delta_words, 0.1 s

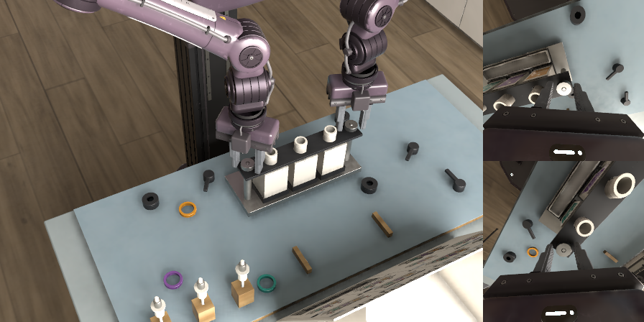R 6 946 843, 0 100 0, 94 0 -35, 38. L 224 945 952, 1 100 0, 100 -1 10, 38. Base. Camera 1933, 0 74 67, 100 1 0

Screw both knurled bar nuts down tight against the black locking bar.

R right 0 ccw 15 L away 1 ccw 15
